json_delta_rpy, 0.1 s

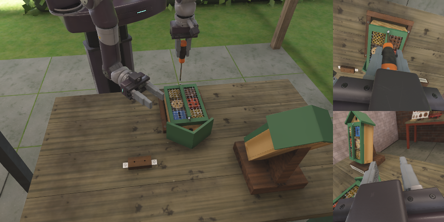R 506 -70 219, 96 26 -5, 26 -97 0, 46. L 357 137 251, 0 0 -100, 38 93 0, 27. Base. Camera 1026 -342 763, -60 36 -71, 52 86 0

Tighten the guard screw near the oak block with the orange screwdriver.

{"left": {"grip": 0.19}}
